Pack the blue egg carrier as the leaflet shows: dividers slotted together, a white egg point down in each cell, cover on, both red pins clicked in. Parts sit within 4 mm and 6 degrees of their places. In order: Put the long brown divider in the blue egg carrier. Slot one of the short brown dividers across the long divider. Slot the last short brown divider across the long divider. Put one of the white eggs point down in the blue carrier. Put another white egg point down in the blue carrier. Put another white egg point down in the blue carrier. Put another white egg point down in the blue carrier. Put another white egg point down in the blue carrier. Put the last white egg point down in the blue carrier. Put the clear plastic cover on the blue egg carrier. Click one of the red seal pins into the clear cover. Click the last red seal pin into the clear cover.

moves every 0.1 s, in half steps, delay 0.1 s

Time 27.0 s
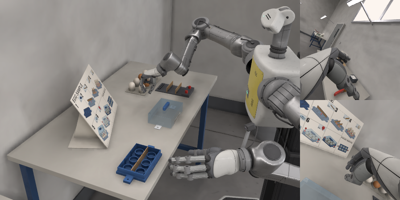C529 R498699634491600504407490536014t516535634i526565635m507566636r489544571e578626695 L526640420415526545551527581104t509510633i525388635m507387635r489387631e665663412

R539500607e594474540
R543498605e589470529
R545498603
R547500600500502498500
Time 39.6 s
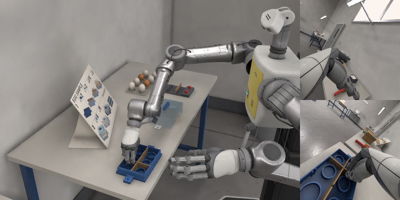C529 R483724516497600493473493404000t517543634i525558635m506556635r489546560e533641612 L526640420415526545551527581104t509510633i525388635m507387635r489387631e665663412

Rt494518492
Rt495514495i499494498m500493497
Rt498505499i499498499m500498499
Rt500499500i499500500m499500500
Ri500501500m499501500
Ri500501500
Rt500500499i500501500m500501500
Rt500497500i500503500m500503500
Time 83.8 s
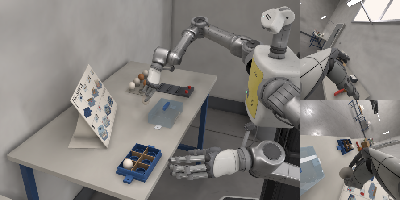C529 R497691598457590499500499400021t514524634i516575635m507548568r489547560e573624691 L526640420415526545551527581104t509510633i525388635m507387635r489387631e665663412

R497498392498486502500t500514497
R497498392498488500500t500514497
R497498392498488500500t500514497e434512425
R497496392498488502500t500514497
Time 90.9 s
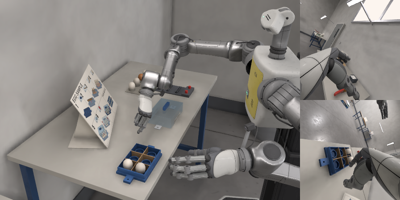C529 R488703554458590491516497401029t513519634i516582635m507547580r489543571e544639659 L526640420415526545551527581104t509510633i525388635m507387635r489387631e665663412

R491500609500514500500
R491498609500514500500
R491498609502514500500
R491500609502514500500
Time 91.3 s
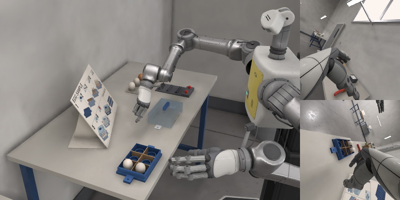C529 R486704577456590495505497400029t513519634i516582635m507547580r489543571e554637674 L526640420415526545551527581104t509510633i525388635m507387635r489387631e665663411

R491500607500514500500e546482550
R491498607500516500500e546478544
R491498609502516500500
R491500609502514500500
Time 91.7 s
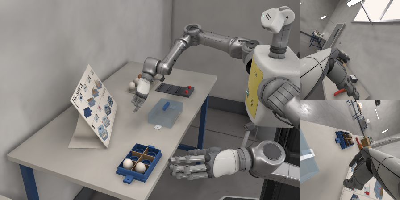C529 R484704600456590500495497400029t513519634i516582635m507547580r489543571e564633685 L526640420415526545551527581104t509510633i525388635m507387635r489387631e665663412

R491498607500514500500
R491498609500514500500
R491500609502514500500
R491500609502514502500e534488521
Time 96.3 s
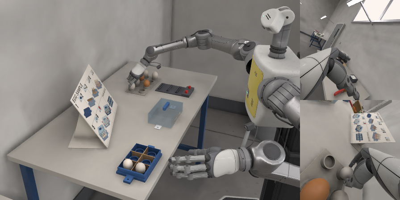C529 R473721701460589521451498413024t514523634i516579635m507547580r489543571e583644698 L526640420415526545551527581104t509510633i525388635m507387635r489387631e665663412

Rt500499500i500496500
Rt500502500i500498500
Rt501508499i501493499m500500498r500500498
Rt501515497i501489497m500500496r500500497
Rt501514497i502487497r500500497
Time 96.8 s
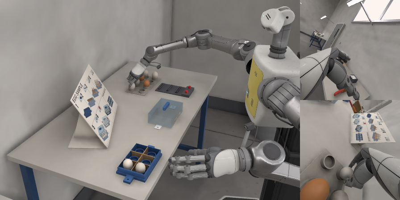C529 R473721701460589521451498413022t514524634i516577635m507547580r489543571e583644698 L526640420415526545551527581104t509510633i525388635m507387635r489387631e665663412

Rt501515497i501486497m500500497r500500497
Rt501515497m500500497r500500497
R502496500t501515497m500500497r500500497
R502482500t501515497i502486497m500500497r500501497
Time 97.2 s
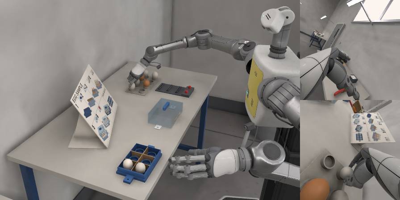C529 R473721701460589521451498413021t514525634i516576635m507547575r489543567e583644698 L526640420415526545551527581104t509510633i525388635m507387635r489387631e665663412

R502464500t501515497m500500497r500501497
R504438496t501515497m500500497r500501497
R503418488500498500500t501515497m500500497r500501497
R505408467500494500500t501515497m500501497
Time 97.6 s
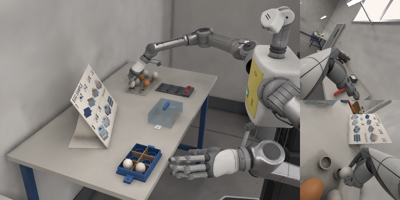C529 R473714700460589521451498413021t514525634i516576635m507547571r489544563e584640699 L526640420415526545551527581104t509510633i525388635m507387635r489387631e665663412

R507410445500492500500t501515497r500501498e513448507
R508426423500488500500t501515497r500502499e506450501
R506446405500486500500t501515497
R509468395500484500500t501515497
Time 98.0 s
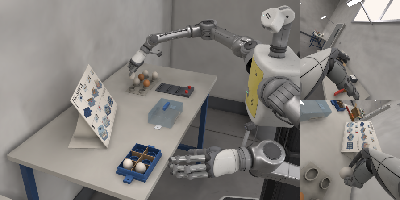C529 R474696690458589519456499410021t514525634i516576635m507548568r489546560e588629701 L526640420415526545551527581104t509510633i525388635m507387635r489387631e665663412

R509480391498484500500t501515497
R511494389498484500500t501515497e483492491
R509498389498482500500t501515497e479492488
R509498389498482500500t501515497
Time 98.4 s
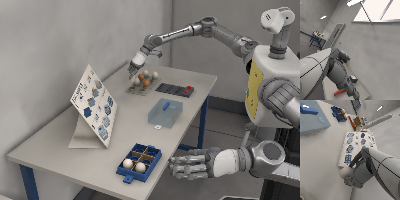C529 R475692669457589515465499406021t514525634i516576635m507548568r489547560e587626700 L526640420415526545551527581104t509510633i525388635m507387635r489387631e665663412

R511498391500484500500t501515497
R511498391500484500500t501515496
R511498391498484500500t501515496e462498477
R511498389498484500500t501515497
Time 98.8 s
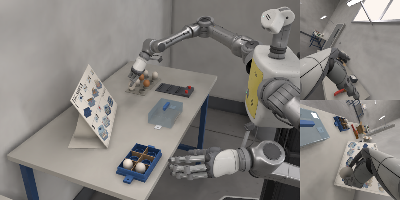C529 R477692643455589509479499402021t514525634i516576635m507548568r489547560e581625697 L526640420415526545551527581104t509510633i525388635m507387635r489387631e665663412

R509496389500482500500t501514497
R509498391500482500500t501514497
R511498391498484500500t501515497e451508464
R511498391498484500500t501515497e450504460
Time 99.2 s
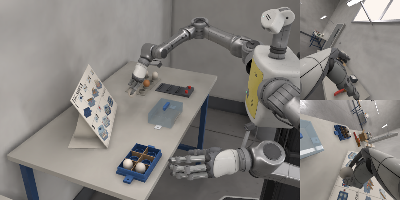C529 R479692619455589503491499400021t514525634i516576635m507548568r489547560e571626690 L526640420415526545551527581104t509510633i525388635m507387635r489387631e665663412

R511498391498484502500t501515497e448502454
R511500391500484500500t501515497
R511498391500484500500t501515497
R511498391498484500500t501515497
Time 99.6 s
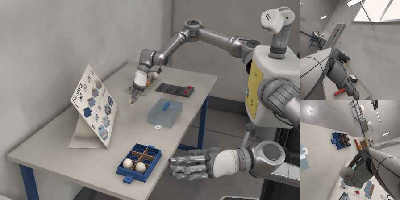C529 R480692595455589498503499400021t514525634i516576635m507548568r489547560e560626681 L526640420415526545551527581104t509510633i525388635m507387635r489387631e665663412

R509498393498484502500t501515497
R509498393498482502500t501515497e448506430
R509496393500482500500t501515497
R511496391500484500500t501515496
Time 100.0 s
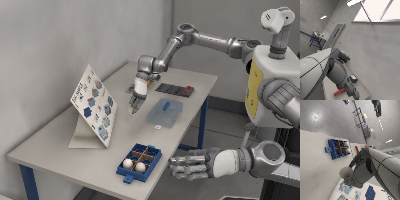C529 R482692571455589492515499401021t514525634i516576635m507548568r489547560e550629668 L526640420415526545551527581104t509510633i525388635m507387635r489387631e665663412

R511498391498484500500t500515496
R511504393498484500500t500515497e461510417
R509508393498484502500t500514497
R509518395498484502500t500514497
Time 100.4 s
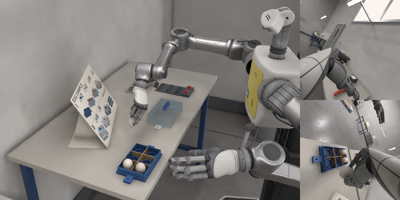C529 R484693547457590487527498404021t514525634i516576635m507548568r489547560e540630651 L526640420415526545551527581104t509510633i525388635m507387635r489387631e665663412

R510530405500486500500t500515497
R508544429500490500500t500515497
R506552457498492502500t500515497
R505542484498496502500t500515497e496528474
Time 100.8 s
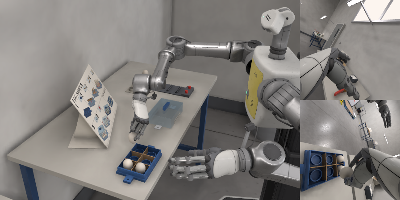C529 R485699526459590483536499407021t514525634i516576635m507548568r489547560e535637633 L526640420415526545551527581104t509510633i525388635m507387635r489387631e665663411

R502524498t500515496
R502510502t500515496
Rt500515496
Rt500515497
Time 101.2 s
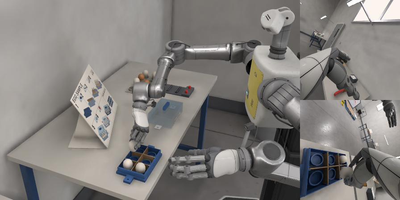C529 R485706523459589482538498408021t514525634i516576635m507548568r489547560e534641630 L526640420415526545551527581104t509510633i525388635m507387635r489387631e665663412

Rt500515497
Rt500515497
Rt500515497
Rt500515497
Rt500515497
Rt500515497
Rt500515497
R504498504t500515496
Rt500515496
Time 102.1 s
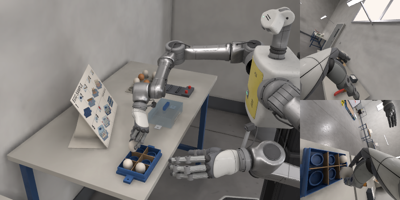C529 R485706523459589482538498408021t514525634i516576635m507548568r489547560e534641630 L526640420415526545551527581104t509510633i525388635m507387635r489387631e665663412

R502498504t500515496
Rt500515497
Rt500515497
Rt500515497
R504506502t500515497
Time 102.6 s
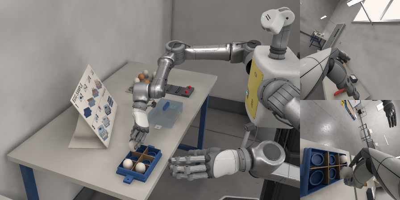C529 R485706524459589481538498408021t514525634i516576635m507548568r489547560e534641631 L526640420415526545551527581104t509510633i525388635m507387635r489387631e665663412

R504524504498500498500t500515497
R504540504t500515497
R502546502t500515497
R502544502t500515496
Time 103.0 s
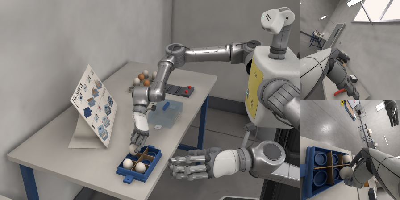C529 R485713524460590481538497408021t514525634i516576635m507548568r489547560e535644631 L526640420415526545551527581104t509510633i525388635m507387635r489387631e665663412

R504538502t500515496
R504528502t500515496
R504516502t500515497
R502508502t500515497e499502492
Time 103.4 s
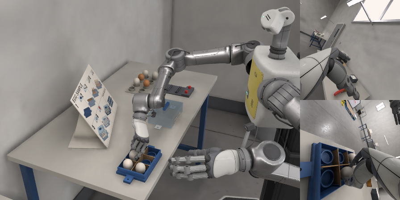C529 R485720524460589481538497408021t514525634i516576635m507548568r489547560e535650629 L526640420415526545551527581104t509510633i525388635m507387635r489387631e665663412

Rt500515497
R502498502t500515497
Rt500515497
Rt500515497
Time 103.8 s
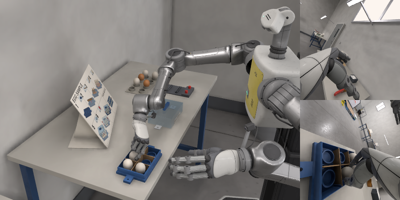C529 R485721524460589481538497408021t514525634i516576635m507548568r489547560e535650629 L526640420415526545551527581104t509510633i525388635m507387635r489387631e665663412

Rt500507499i501493499
Rt500500499i500499500
Rt500499500i500501500
hold
Rt500499500i500501500
Ri500501500
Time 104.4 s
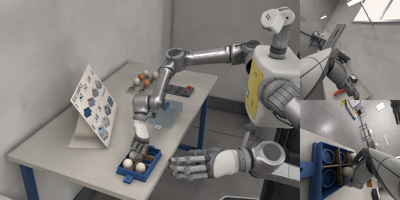C529 R485721524460589481538497408024t514523634i516578635m507548568r489547560e535650629 L526640420415526545551527581104t509510633i525388635m507387635r489387631e665663412

Rt499495500i500505500m500500501
Rt499496500m500499506r500498505
R502498502i500503500r500499505
Rm500500507r500499506
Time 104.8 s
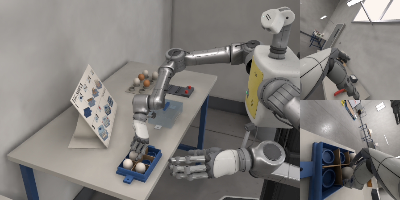C529 R485721524460589481538497408029t514520634i516582635m507547572r489546563e535650629 L526640420415526545551527581104t509510633i525388635m507387635r489387631e665663412

R502486504m500500506r500499505
R502464504m500500505r500499505
R503438510r500498504
R506418524500504500500e498450526
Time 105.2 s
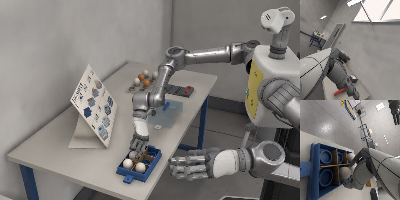C529 R485717524460589481538497407030t513519634i516583635m507547579r489545570e535649630 L525640420415526545551527581104t509510633i525388635m507387635r489387631e665663412

R508414548500508498500m500500501e506440552
R512428575500512498500e516446575
R514452597500514500500e525464588
R515472607500516500500e534474592
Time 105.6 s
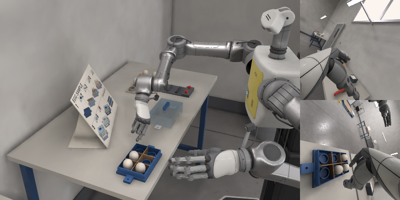C529 R487701536458589484531497405030t513519634i516583635m507547580r489543571e537637641 L526640420415526545551527581104t509510633i525388635m507387635r489387631e665663412

R515486611500516498500e540484593
R515496611500516498500e546490591
R515498611500516500500e549492584
R515500611500516500500
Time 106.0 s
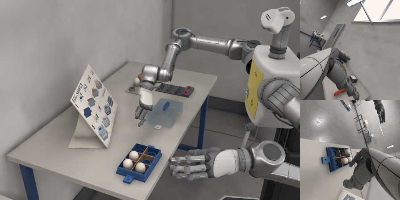C529 R489698557457589488521497402030t513519634i516583635m507547580r489543571e545633662 L526640420415526545551527581104t509510633i525388635m507387635r489387631e665663412

R515500611502518498500
R515500611502518498500
R515500611500516500500
R515500611500516500500e565480563
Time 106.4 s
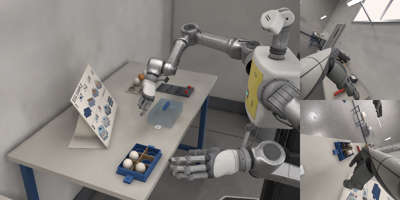C529 R492698580456590494509497400030t513519634i516583635m507547580r489543571e558632679 L526640420415526545551527581104t509510633i525388635m507387635r489387631e665663411

R515500611500516498500e567478559
R515500611502518498500e564480549
R515500611502518500500
R513500611502516500500
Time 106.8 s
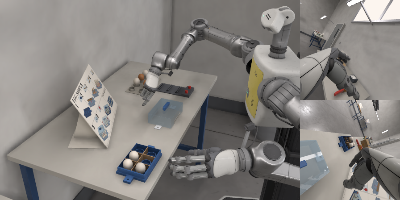C529 R495698607456590500495497400030t513519634i516583635m507547580r489543571e573628692 L526640420415526545551527581104t509510633i525388635m507387635r489387631e665663412

R513498611500516500500
R515498611500516500500
R515498611500518498500
R513500611502518498500
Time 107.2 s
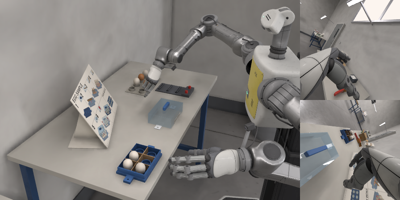C529 R498698631456589505483497402030t513519634i516583635m507547580r489543571e588624700 L526640420415526545551527581104t509510633i525388635m507387635r489387631e665663411

R513500609502516500500e554478518
R515500609502516500500
R513498611502518500500
R513498609500518498500
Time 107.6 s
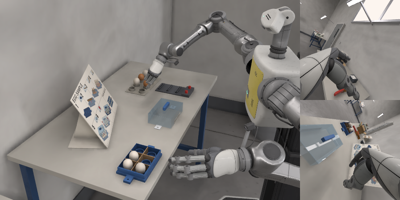C529 R501698655457590511471497404030t513519634i516583635m507547580r489543571e601620705 L526640420415526545551527581104t509510633i525388635m507387635r489387631e665663412

R513498611500518498500
R513498611502516500500
R515498611502516500500
R515498611502518500500e526494504
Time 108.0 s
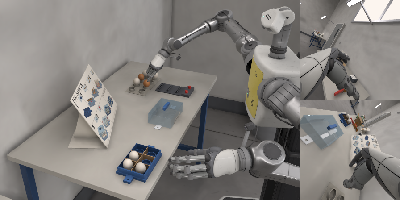C529 R503698679459590516459498409030t513519634i516583635m507547580r489543571e610618707 L526640420415526545551527581104t509510633i525388635m507387635r489387631e665663412

R513498611500518500500e520494502
R513498609500516500500e512496501
R513500609502516498500
R513498609502518498500
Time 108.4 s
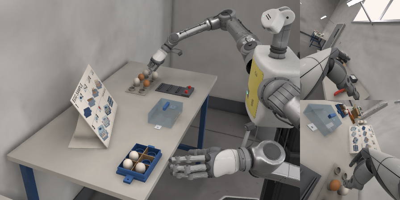C529 R506698703461590521448497415030t513519634i516583635m507547580r489543571e615617708 L526640420415526545551527581104t509510633i525388635m507387635r489387631e665663412

R515502609502518500500
R515504609502518500500
R513512607500516500500
R513524605500516500500
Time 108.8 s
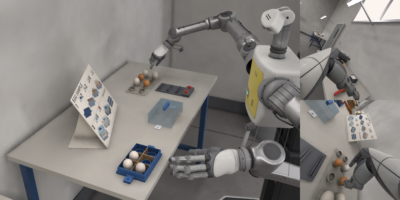C529 R508699724464590525439498421030t513519634i516583635m507547580r489543571e616620708 L526640420415526545551527581104t509510633i525388635m507387635r489387631e665663411

R511540589502514500500
R509550561502512500500e472534500
R505548532e474526498
R503532510e484518499
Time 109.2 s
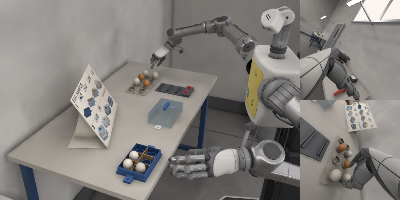C529 R510708743467590528431498428030t513518634i516583635m507547580r489543571e611627708 L526640420415526545551527581104t509510633i525388635m507387635r489387631e665663411

R504516502
R502504498
hold
R502498498
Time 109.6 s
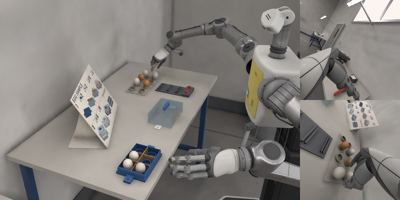C529 R511712744467590529430498428030t513519634i516583635m507547580r489543571e609630708 L526640420415526545551527581104t509510633i525388635m507387635r489387631e665663412

hold
hold
R502498498
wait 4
R500498496
hold
hold
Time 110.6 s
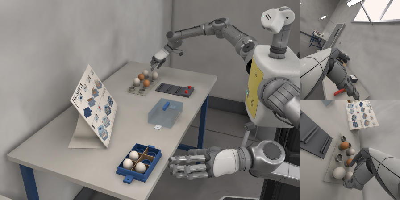C529 R511712744467590529430498428030t513519634i516583635m507547580r489543571e609629708 L526640420415526545551527581104t509510633i525388635m507387635r489387631e665663412

hold
R504512496500502500500
R503528494
R502534496
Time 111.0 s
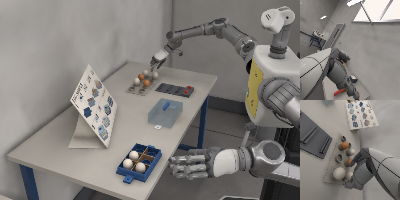C529 R510713743468590529430498429030t513519634i516583635m507547580r489543571e609630708 L526640420415526545551527581104t509510633i525388635m507387635r489387631e665663412

R502532498
R502524498
R502514498e502518500
hold
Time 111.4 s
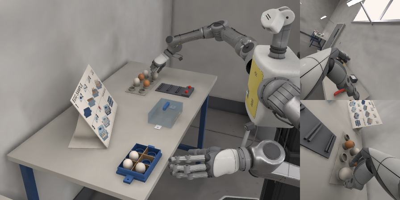C529 R510720743468590529430498429030t513519634i516583635m507547580r489543571e608634708 L526640420415526545551527581104t509510633i525388635m507387635r489387631e665663412

hold
hold
hold
Rt500502500i500498500
Rt501505500i500495500
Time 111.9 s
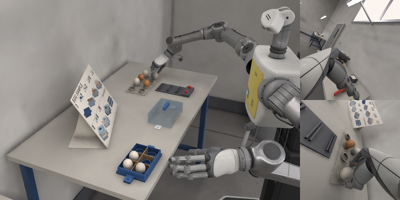C529 R510721743468590529430498429030t513519634i516583635m507547580r489543571e608635708 L526640420415526545551527581104t509510633i525388635m507387635r489387631e665663411

hold
Rt501504500i500495500
Rt501504500i500495500
Rt500501500i500499500
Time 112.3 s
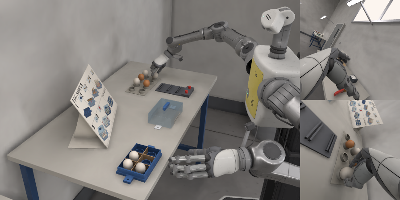C529 R511721743468590529430498429023t514523634i516577635m507547580r489543571e608635708 L526640420415526545551527581104t509510633i525388635m507387635r489387631e665663411

Rt500506499i500494499m500500499r500500499
Rt501511497i502489497m500500496r500500497
Rt501514497i502487497
Rt501513497m500500497r500500497
R502496500t501515497i501487497m500500497r500500497
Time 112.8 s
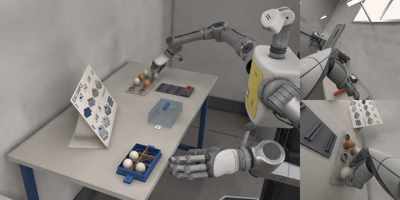C529 R511721743468590529430498429021t514524634i517575635m507547578r489543569e608635708 L526640420415526545551527581104t509510633i525388635m507387635r489387631e665663411

R502484500t501514497m500500497r500500497
R502466498t501514497m500500497r500501497
R501440494t501514497m500500497r500501497
R501420488502498500500t501514497m500500497r500501497
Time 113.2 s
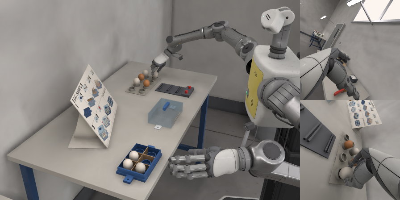C529 R510718743468590529430498429021t514525634i517575635m507547573r489544565e609633708 L526640420415526545551527581104t509510633i525388635m507387635r489387631e665663411

R500408472500494500500t501514497m500500497r500501497
R498408452500492500500t501514497m500500497
R494424430500488500500t501514497m500501498r500501498
R493442412500484500500t501514497m500501498r500502499e518460497
